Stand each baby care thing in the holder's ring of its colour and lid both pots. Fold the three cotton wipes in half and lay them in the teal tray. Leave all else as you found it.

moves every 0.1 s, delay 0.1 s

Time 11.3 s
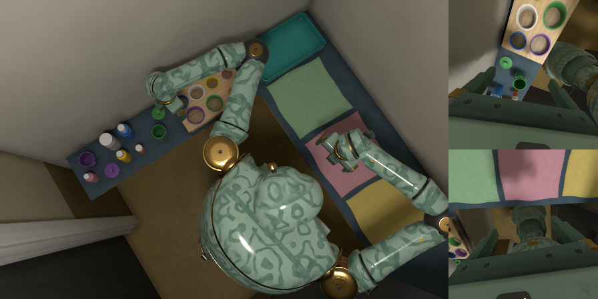C581 R592804297500600500568500427110e644740246 L459819342500600500568500427110e526766368

hold
R500499499
R499497499
R499494499e498493499 Le501499498
R499491500e497489498
R499489500e497488497 Le501499497
R500488499e497487497 L499501499e501499497
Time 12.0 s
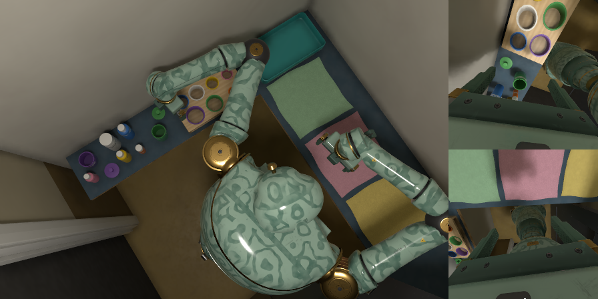C581 R592800297500600500568500427110e643737245 L459820342500600500568500427110e527765367

R501485500e496484496 Le502497495
R500483499e496482496 Le502497494
R499482499e496481496 Le503498494
R500481500e495480496 L500500500e503497493
R500480500e495478496 Le503497492
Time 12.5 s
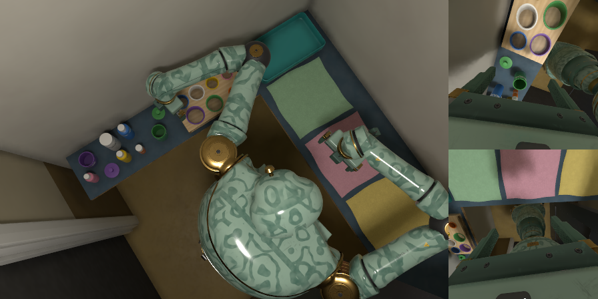C581 R592792296500600500568500427110e640726243 L459820342500600500568500427110e528764364

R500479499e495478496 Le503497491
R499478499e496478496 Le503497491
R500478500e495478496 Le502496491
R500479500e496479497 Le502496491
R500478500e496478497 L500499500e502496490
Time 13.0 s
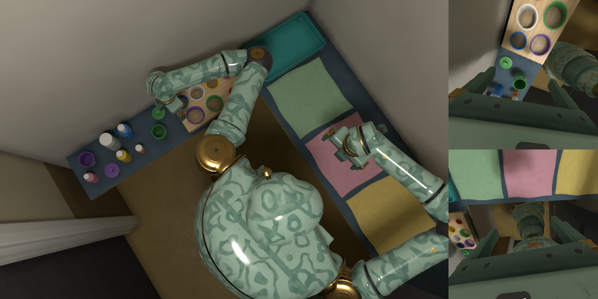C581 R592780296500600500568500427110e638714241 L459820342500600500568500427110e529762359

R500479500e496478497 Le502496490
R499481500e496480498 Le502496490
R500482500e497482498 L500499500e502496491
R500484500e498483498 Le502496492
R500485499e498485498 Le501497493
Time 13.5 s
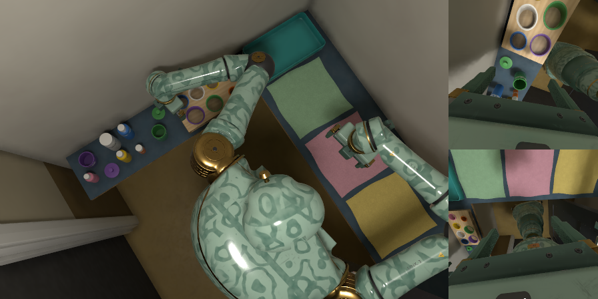C581 R592769297500600500568500427110e636704240 L459820342500600500568500427110e530760354

R500487499e498487498 Le501497494
R500489500e499490499 Le501497495
R500492500e499492499 L500498500
R500495500
hold
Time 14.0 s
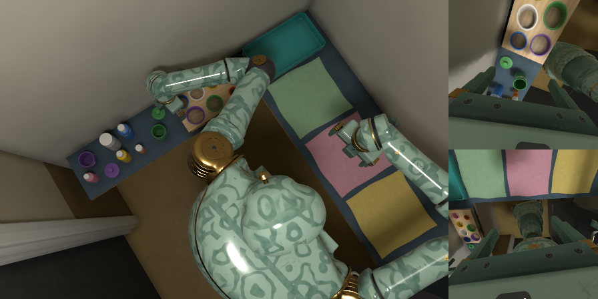C581 R592764297500600500568500427110e635699239 L459819342500600500569500427110e530758351

hold
hold
L499500499501498500500
R500499499 L498501498501496500500
L497503497501493500500
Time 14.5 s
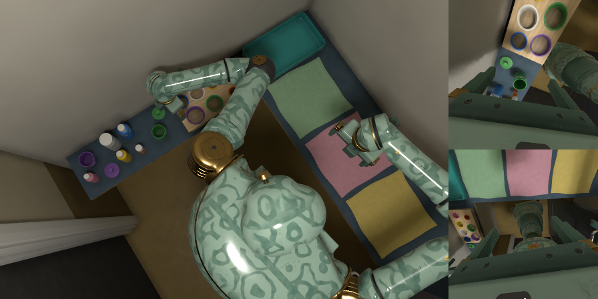C581 R592764297500600500568500427110e635699239 L459820342500600501571500429110e530759352

L496504496502490500495
L495505494502487500500
L494507493503485500497
L494507493503484499500
L494507493503483499497
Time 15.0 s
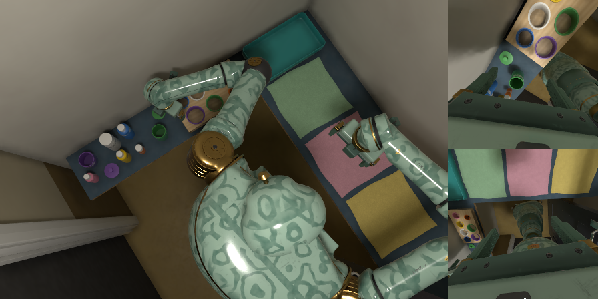C581 R592764297500600500568500427110e635699239 L456823339500600505586503449102e526763352

L493507493503483500500
L493507492502483500497
L494507492502483500500
L494507493503484500500
L493507493503483499500
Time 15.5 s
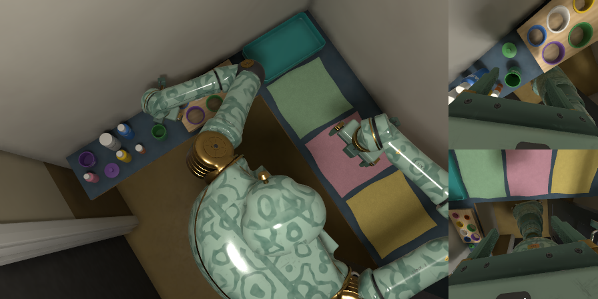C581 R592764297500600500568500427110e635699239 L453827335498599510598504479096e522767351

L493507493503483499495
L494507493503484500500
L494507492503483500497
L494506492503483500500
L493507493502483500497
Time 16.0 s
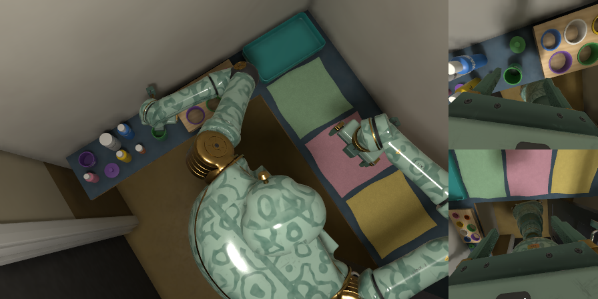C581 R592764297500600500568500427110e635699239 L449832331495599515599503512088e518770351

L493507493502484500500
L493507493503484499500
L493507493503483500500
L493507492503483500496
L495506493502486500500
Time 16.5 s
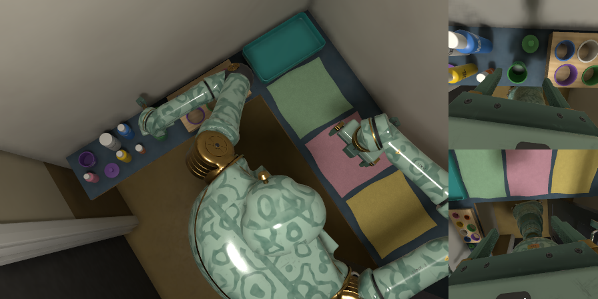C581 R592764297500600500568500427110e635699239 L446835328491598517592502540081e515772351

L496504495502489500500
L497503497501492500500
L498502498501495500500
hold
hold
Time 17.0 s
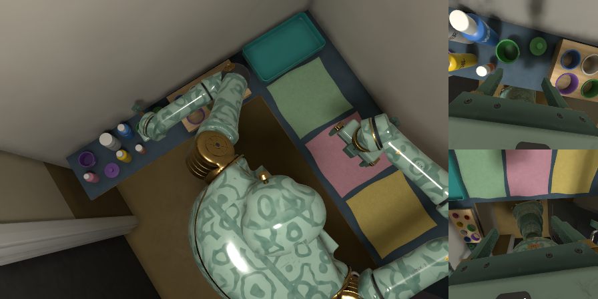C581 R592764297500600500568500427110e635699239 L444837326488598518584500554081e513773351

hold
L496500500500498500497
L492500501500496500496
L487501502499494500500
L481501504499491499496
L475503506500488499500
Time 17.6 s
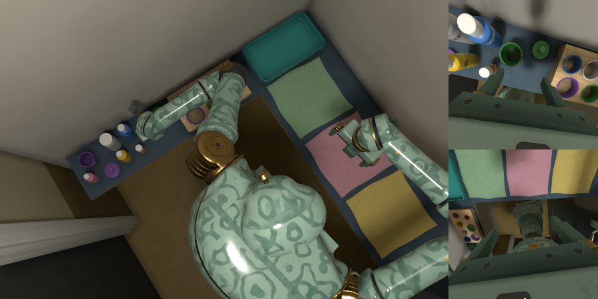C581 R592764297500600500568500427110e635699239 L440838327487598516580500560073e508773352

L472507506500487500500
L477517505500489500500
L486525503500493501500
L493527501500496501500
L499523500e502514488
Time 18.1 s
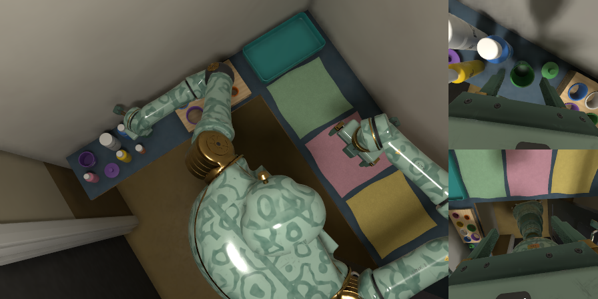C581 R592764297500600500568500427110e635699239 L429845329485598514568500573073e501775352

L501516500e506515487
L500510500e506512489
L500505500e503507494
hold
hold
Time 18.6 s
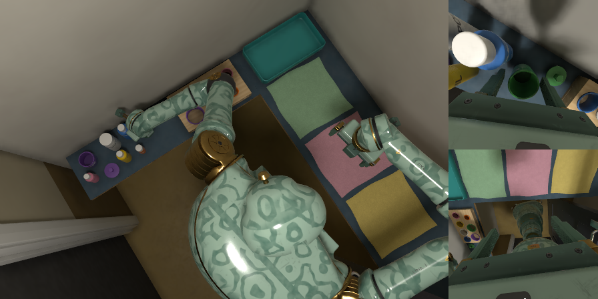C581 R592764297500600500568500427110e635698239 L428853330485598514567500574073e502781347

L500500499500500500460
L500500499500500500460
L500499500500500500460
L500499500500500500490
L500500500500500500490
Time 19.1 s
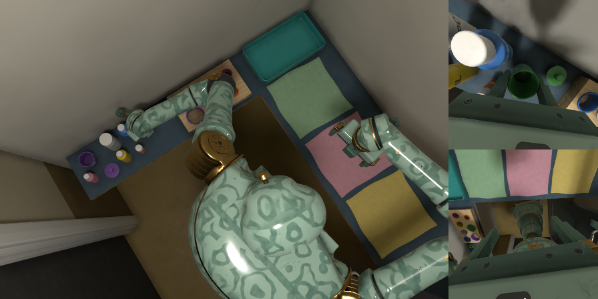C581 R592764297500600500568500427110e635698239 L429853329485598514567500574052e502781347

L500500499500500500490
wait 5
L500495500e502501498
L500488500e505503496
L500479500e506503497
L502473500e505497502
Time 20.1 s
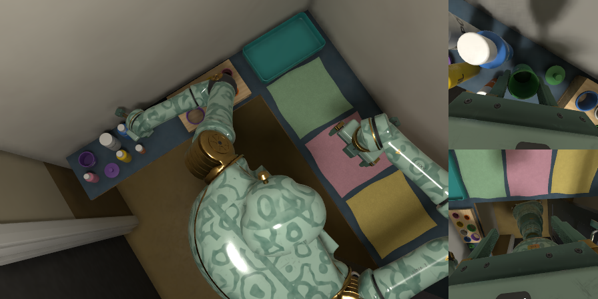C581 R592764297500600500568500427110e635698239 L429850329485598513567500574052e504782346

L510467504
L519465507
L531475512
L540489516
L544497518
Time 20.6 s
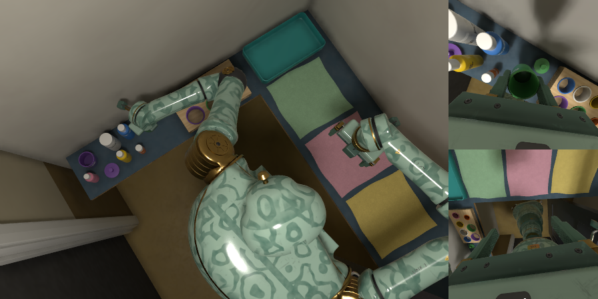C581 R592764297500600500568500427110e635698239 L439835334484598514567500574052e518773349

L544499518
L544500518
L544500518
L545499518
L545499518
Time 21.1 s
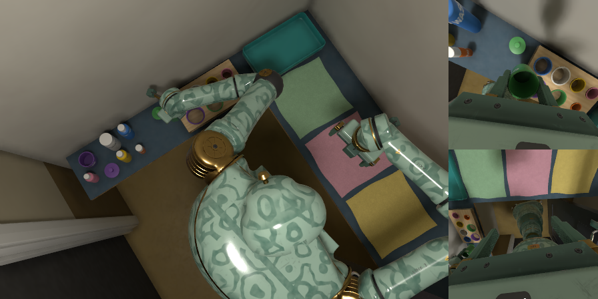C581 R592764297500600500568500427110e635698239 L463834343485598513567500574052e543762340

L544500518500501499500
L544500517
L544500517e526472480
L542502517501500500500e521473482
L533509514
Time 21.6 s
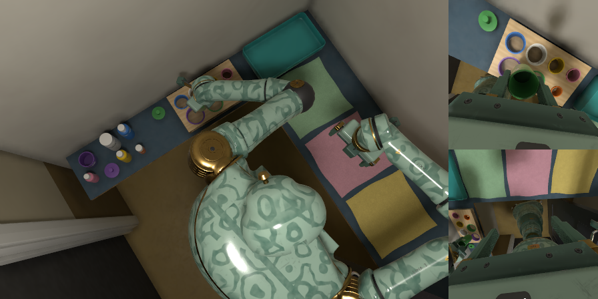C581 R592764297500600500568500427110e635698239 L487834353485598514567500574052e559748328

L521516509
L511517504
L504512501
L500506499
hold
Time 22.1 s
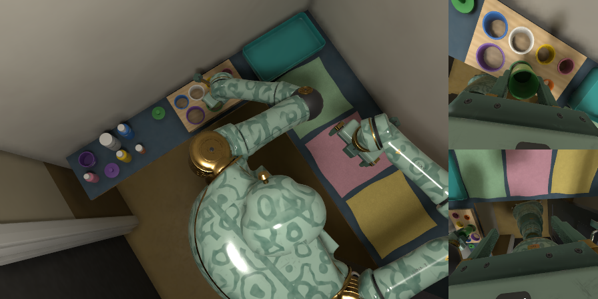C581 R592764297500600500568500427110e635698239 L495842357485598514567500574052e561751325

hold
hold
hold
L500501499
L499502498
L499504497
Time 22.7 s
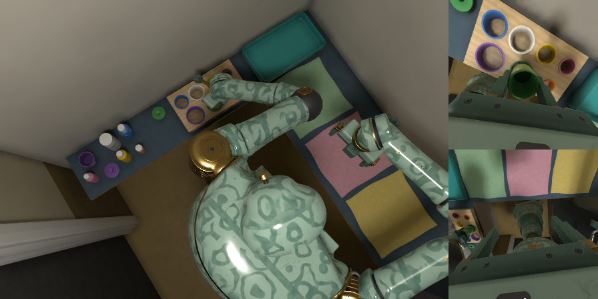C581 R592764297500600500568500427110e635698239 L495842356485598514567499574052e560751325

L499504498
L500504499
L500504500
L500505500
L500505500
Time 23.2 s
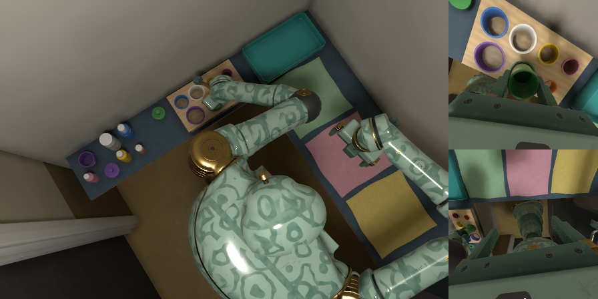C581 R592764297500600500568500427110e635698239 L495845356485598514567500574052e560754324

L500504499
L500504499
L500505500
L500505500
L500504500
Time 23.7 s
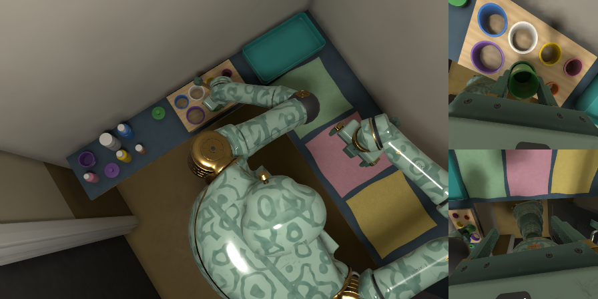C581 R592764297500600500568500427110e635698239 L495848356485598514567500574052e559756324

L500504499
L499504499
L499504500
L500504500
L500505500
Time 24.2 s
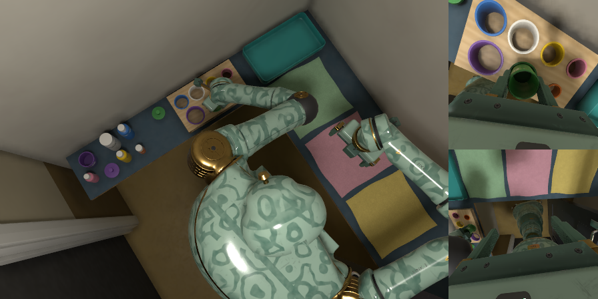C581 R592764297500600500568500427110e635698239 L495850356485598514567500574052e559757324

L500505500
L500504499
L500500500
hold
hold
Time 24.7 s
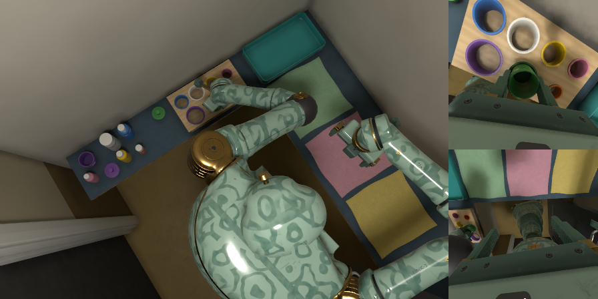C581 R592764297500600500568500427110e635698239 L495851356485598514567500574052e559758323

hold
hold
hold
L500500499500500500516
hold
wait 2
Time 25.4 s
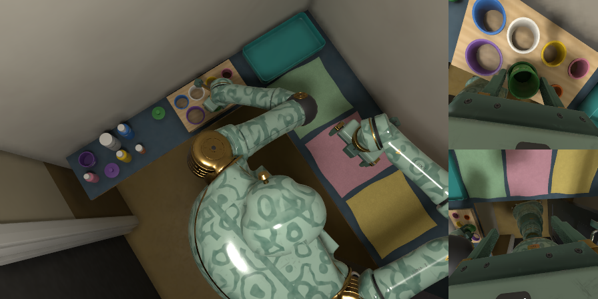C581 R592764297500600500568500427110e635698239 L495851356485598514567500574068e559758323

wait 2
L500494500
L500488500
L500480500
L499473500
L494467497500501500500
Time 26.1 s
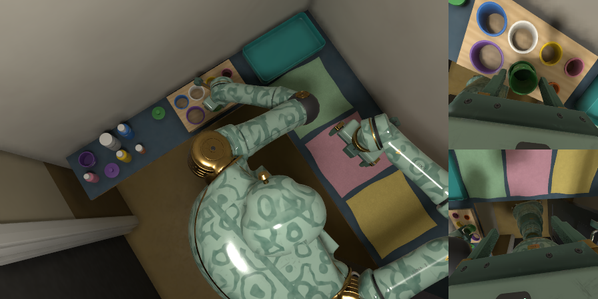C581 R592764297500600500568500427110e635698239 L495845356485598514567500574068e560753324

L488466492500502500496
L476480484500503500500
L465494477499504500500
L460501475499505500500
L459502475500505500495e475529519
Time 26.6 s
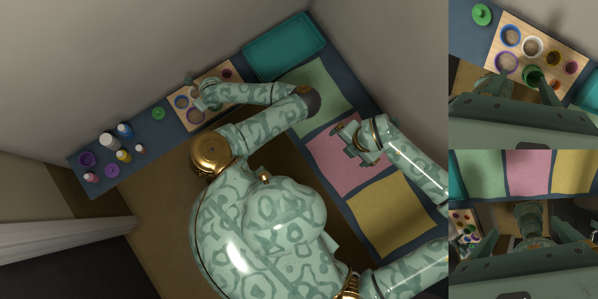C581 R592764297500600500568500427110e635698239 L483834348486598514571500570064e556756329

L460501475500505501500e471530518
L460501474500505501497e467532517
L460501474500505500500
L460501474500505500500
L461502474500505500500
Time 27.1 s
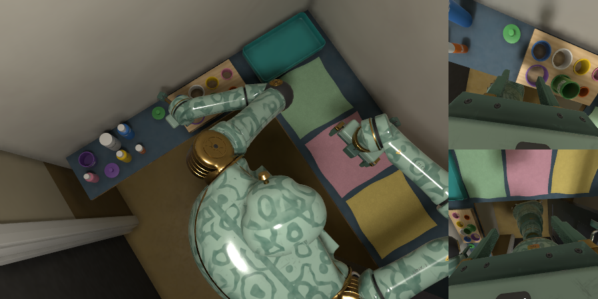C581 R592764297500600500568500427110e635698239 L462835334487598516578500563056e537773338

L460501474500505500495
L461501475500505500500
L461503475500505500497
L461506475500504500500
L462509475e456522489
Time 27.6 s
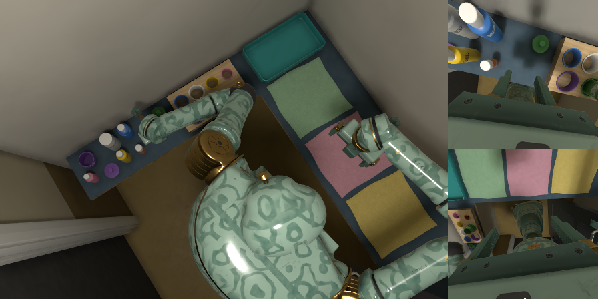C581 R592764297500600500568500427110e635698239 L442836322488598518583500556048e516786340

L467510479499501500500e464518487
L475509484e476517483
L483507488e486516481
L489504492500500501497e493512484
L495502496e498506491
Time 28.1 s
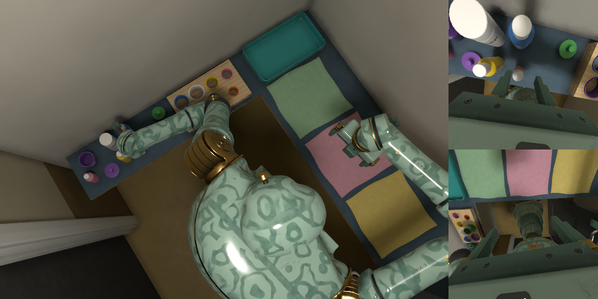C581 R592764297500600500568500427110e635698239 L426841312489598517584500554048e497797330

hold
hold
hold
hold
L499503499e501502496
L499507499e502505491
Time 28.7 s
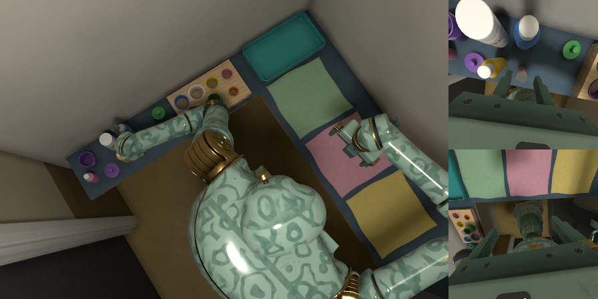C581 R592764297500600500568500427110e635698239 L425842311488598518584500554045e498798329

L499513499e504508487
L500518500e506509484
L500521500e506509482
L500520500e506508483
L500515500e504506486
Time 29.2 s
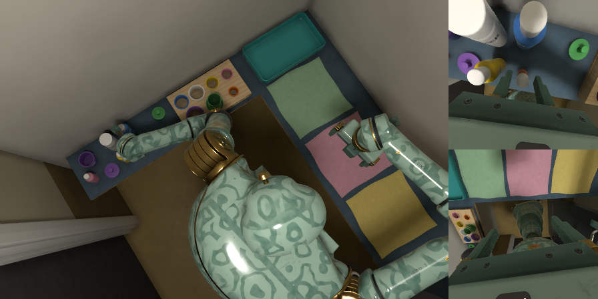C581 R592764297500600500568500427110e635698239 L425849311489598517584500554045e500801322

L500509500e502504491
L500504499500500500500e501502495
hold
L500500500
L500500500500500500460
